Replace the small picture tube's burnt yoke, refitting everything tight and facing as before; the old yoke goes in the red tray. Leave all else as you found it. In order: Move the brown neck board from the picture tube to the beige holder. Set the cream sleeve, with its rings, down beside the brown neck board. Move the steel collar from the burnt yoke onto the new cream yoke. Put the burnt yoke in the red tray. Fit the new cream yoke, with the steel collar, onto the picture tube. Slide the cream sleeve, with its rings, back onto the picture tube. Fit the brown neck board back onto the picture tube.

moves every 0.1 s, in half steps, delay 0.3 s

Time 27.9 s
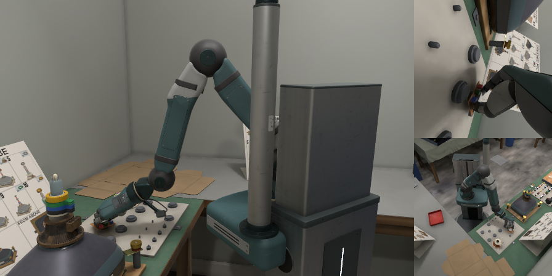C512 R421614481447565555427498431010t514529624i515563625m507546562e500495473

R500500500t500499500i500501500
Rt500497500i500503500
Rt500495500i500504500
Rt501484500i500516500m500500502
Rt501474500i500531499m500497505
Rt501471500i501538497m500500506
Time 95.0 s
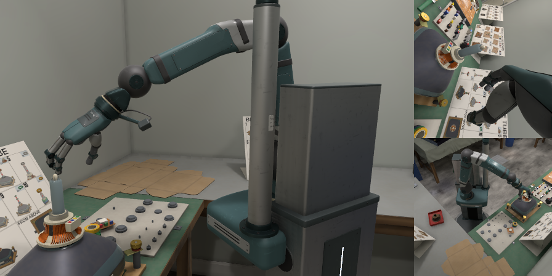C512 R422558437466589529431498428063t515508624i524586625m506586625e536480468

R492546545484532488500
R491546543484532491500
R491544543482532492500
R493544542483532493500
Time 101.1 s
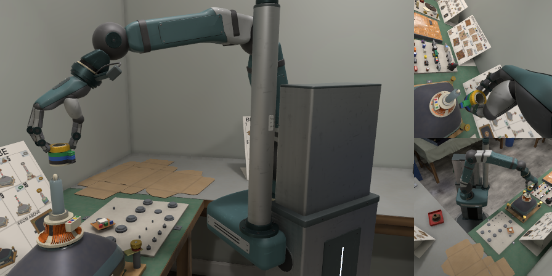C512 R424538410498600499410498457031t516523624i524569626m506569625e530482463

hold
hold
hold
R500512500
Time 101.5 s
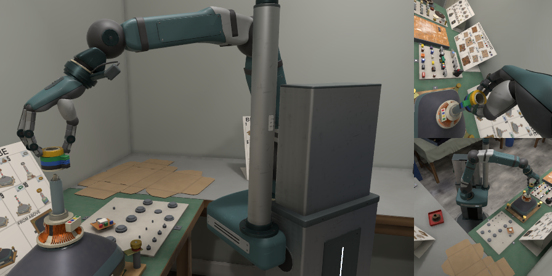C512 R425538404498600499411498454031t515523624i524569626m506569625e529482461

R500528500
R500542500
R503548501
R503552501
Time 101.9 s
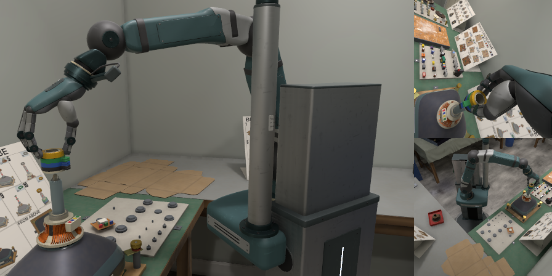C512 R425541404498600499411498454031t515522624i524569626m506569625e528482461

R500554500
R500554500
R500550500
R500538500
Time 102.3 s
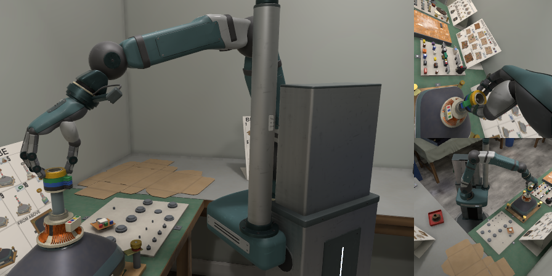C512 R425552404498600499411498454031t515522624i524569626m506569625e527483460

R500526500
R500518500
R500516500
R501516502
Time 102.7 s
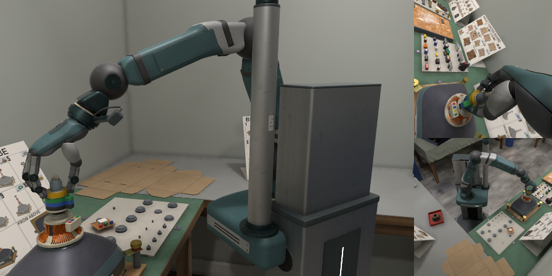C512 R425560404498600499411498454031t515522624i524569625m506569625e526483460

R500518500
R500520500
R500522500
hold
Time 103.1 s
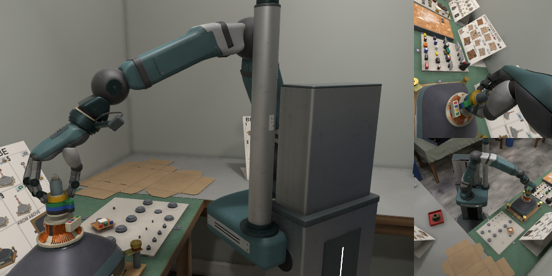C512 R425561404497600499411497454031t515522624i524568625m506568625e525483459

hold
R500510500
R500500500
R500494500
R501488502
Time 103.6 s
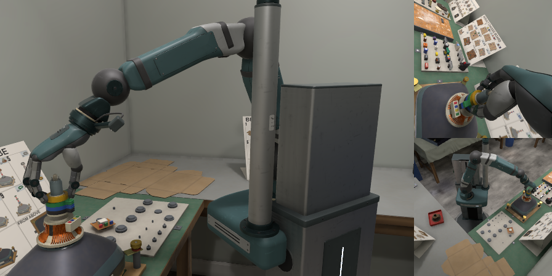C512 R425561403497600499411497454031t515522624i524568625m506568624e525484459

R500488500
hold
hold
R500494500t502520495i498490497m500491496
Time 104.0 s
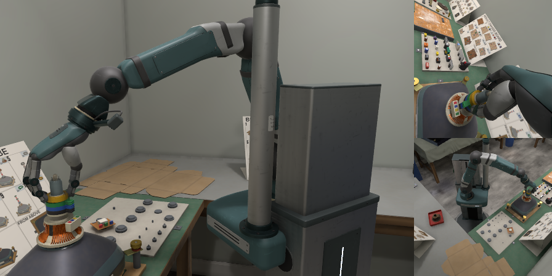C512 R425561404498600499411498454031t515522624i524568625m506568625e525484460

R500498500t501507499i499497499m500497499
Rt500499500i500501500m500501500
R501496502t500497500i500503500m500504500
R501482502t500496500i500505500m500505500
R503464501t500485500i500518500m500517500
R502442499t500477500i500526500m500525500
R502430499t500482500i500520500
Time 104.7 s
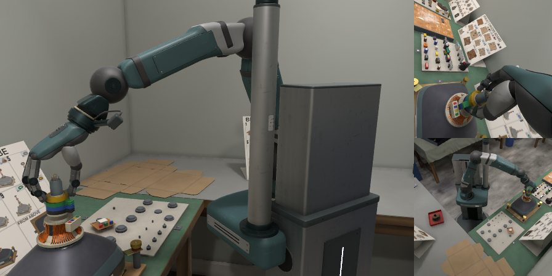C512 R425560404498600499411498454037t515519625i524571625m506571625e526483460

R500434500m501511499
R500450500
R500472500
hold
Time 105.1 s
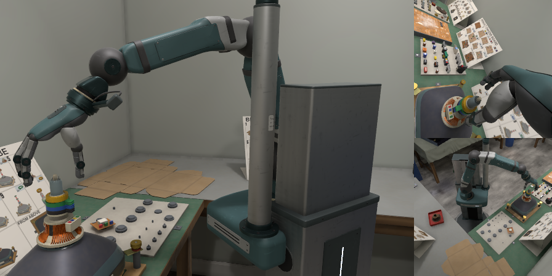C512 R425548403498600499411498454083t515498625i524596626m506595625e528482461

hold
hold
Ri499501500m500499500
Rt500498500i497503500m499488499
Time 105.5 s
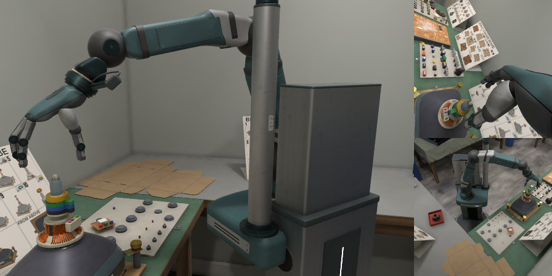C512 R425543403498600499411498454085t515496625i524596626m507597625e528482461

Rt501495499i495506499m498461483
Rt500493498i493507498m499454464
Rt500493498i494506498m501464454
hold
Rm501496485
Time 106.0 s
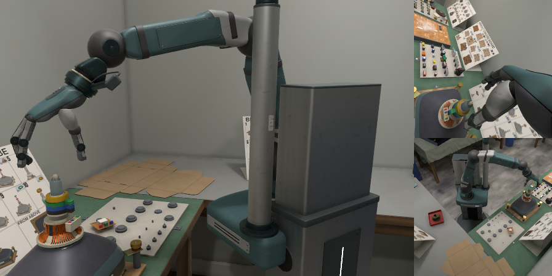C512 R425543403498600499411498454076t515493624i520601625m505568616e528482461

Rm500499495
hold
R499500503t500509502i500492502
R499500519500504500500t500518502i500482502
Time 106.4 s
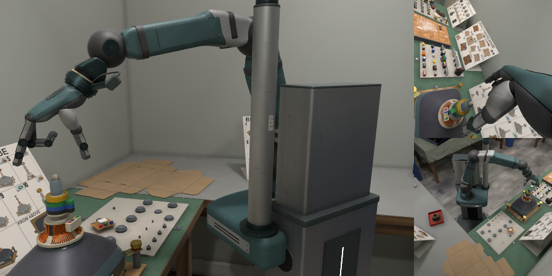C512 R425543403498600499411498454072t515488623i515606623m506544575e528482461

R498500539500508500500
R498502567500512500500t500512500i500488500
R495506589503512501500t500510500i500489500
R493518601509508504500t500513500i500488500
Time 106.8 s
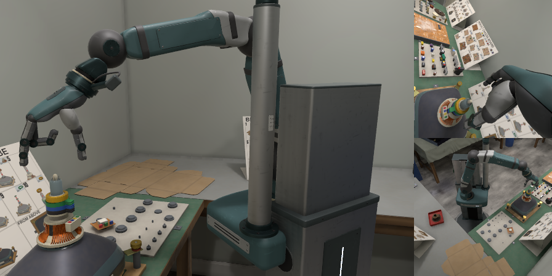C512 R425543407498600499410498456049t515502625i515590626m506543574e529482462

R493528601514500506500t500502500i500497500
R494542594521490509500t500507499i500495499m500500499
R495552584525482512500t500501500i500496500m500501500
R496558577527480513500t500503500
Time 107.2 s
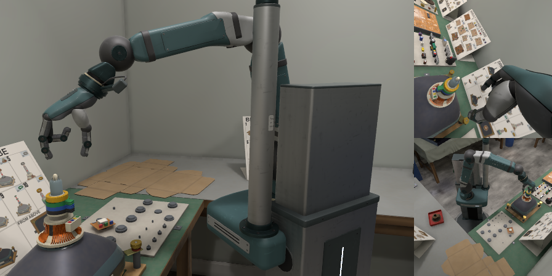C512 R424547426496600504408498461032t515514625i515579626m506543574e534481467

R498560572525478514500t501503500m500500501
R498562569526478515500t501510499i501491499m500500499
R498564569527480517500t500503500i500499500m500499500
R498566572527482520500
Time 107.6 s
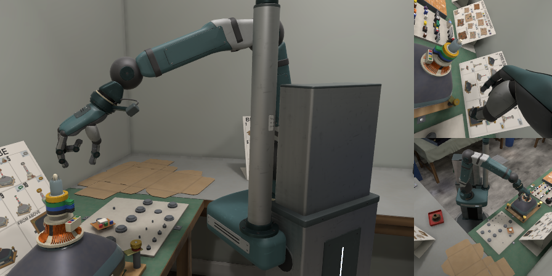C512 R423558442485597520415498448028t515517624i515575626m506544574e536480469

R499570573527484520500m500500501
R500572577527486522500
R500574580528488523500
R500574580527492524500
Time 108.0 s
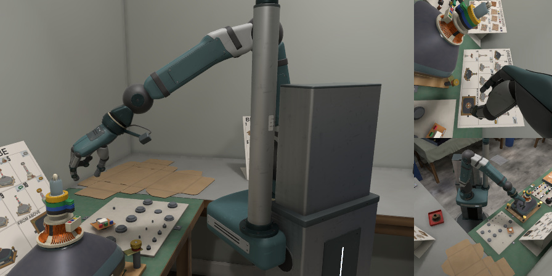C512 R422571456469589535423498437023t515520624i516574626m506543574e534480470

R499576578526494523500
R498576569522498520500
R501576556518498517500
R501566536513500511500
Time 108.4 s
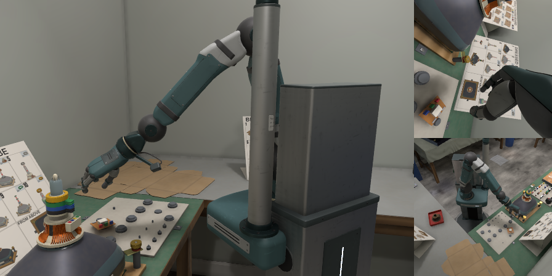C512 R421586472453574548427498431024t515520624i515574626m506543574e527482471

R499552519
R499530507
R499512503501500502500
hold
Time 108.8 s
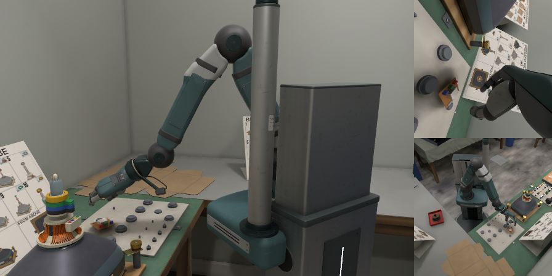C512 R421599480447565554428499431024t515520624i515574626m506543574e514487473

hold
R500518500t500505500i499495500
R503538501t500507499i500494499m500500499
R503550501t500504500i500496500m500501500
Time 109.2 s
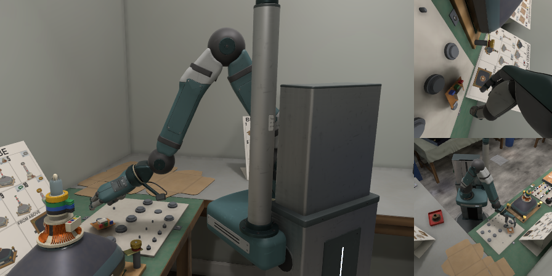C512 R421601481447565554428499431024t515520624i515574626m506543574e512488473

R500550500t501508498i501492498m500500499
R500540500t500499500i500501500m500500501
R500526500i500501500
R502512499
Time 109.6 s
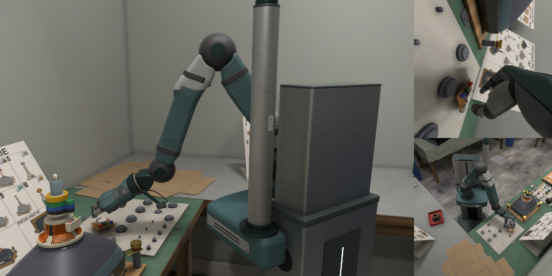C512 R421610481447565554428499431015t515526624i516568625m506544574e504492473

hold
hold
hold
Rt500504500i499497500
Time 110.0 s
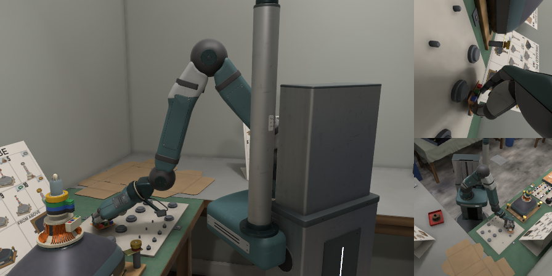C512 R421613481447565554428499431017t515524624i516569625m506543575e500495473

hold
Ri500497500
Rt500503500i500496500
Rt500503500
Rt500503500i500498500
Rt501511497i502489497m500500498
Rt502523492i504476491m500500497
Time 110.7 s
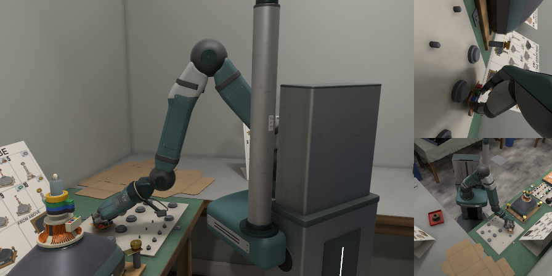C512 R421613481447565554428499431011t515528624i515566625m506543575e500495473

Rt504533485i506467484m500500497
Rm500500497
R500492500t503533485i506467484m500500497
R500478500t503532486i506467484m500500497
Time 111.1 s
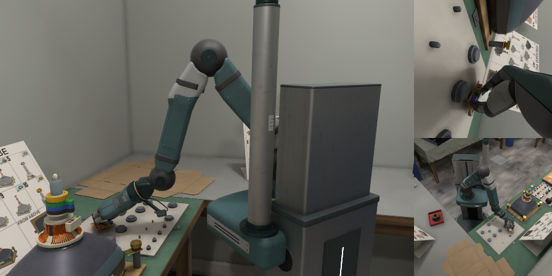C512 R421613481447565554428499431007t516531624i515563625m506544572e500495473

R499458498m500500497
R502440495500498500500
R503428485500496500500m500500497
R503428471500494500500
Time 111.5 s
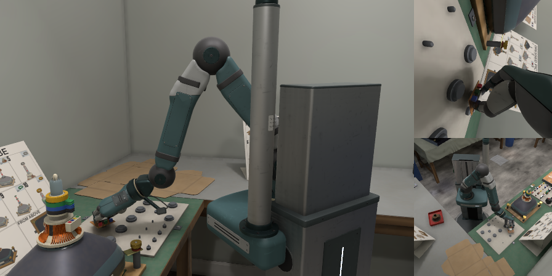C512 R421609480447565554428499431007t515531624i516563625m506544568e504492473

R503428455500490500500m500500497
R505428441500486500500
R506424431500484500500
R507422428500484500500t505532485m500501498
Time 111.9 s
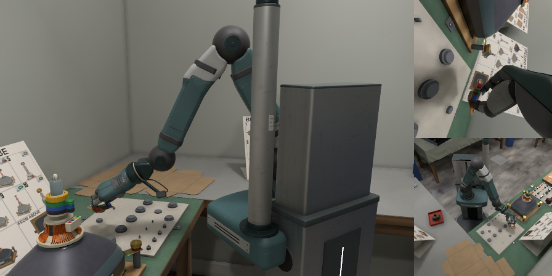C512 R421595475444565552431499428007t515531624i516563625m506544565e518485471

R506420426500484500500
R507422424500484500500
R507422424499484498500
R507420424500484500500
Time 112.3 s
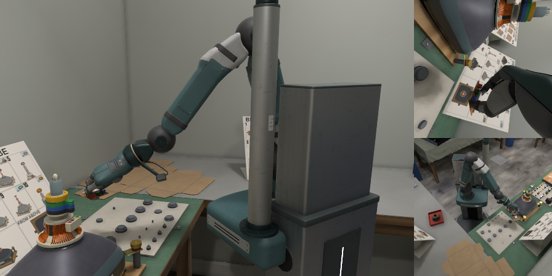C512 R422579461439564546440499420007t516532624i516564625m506545563e533481470

R507420424500484500500
R507422424500484500500
R506424422500484500500
R507426419498482501500
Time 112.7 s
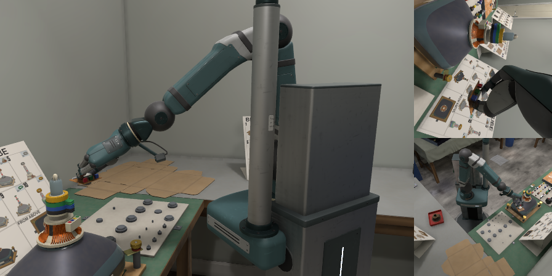C512 R424562445434565538449499414007t516532624i516564625m506545562e543479470

R507434412498482501500
R508448405500480500500
R510466399499480498500
R510480399499480498500
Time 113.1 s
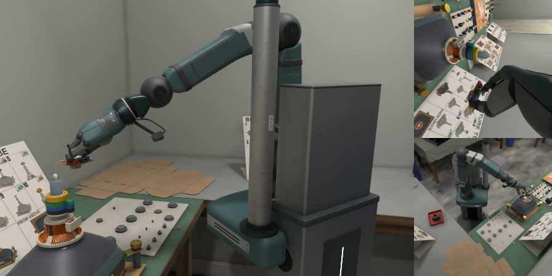C512 R424547429430565530460499408007t516532624i516564625m506545562e547479471

R508490409498482501500
R507498428498486501500
R505500454498492501500
R505502479
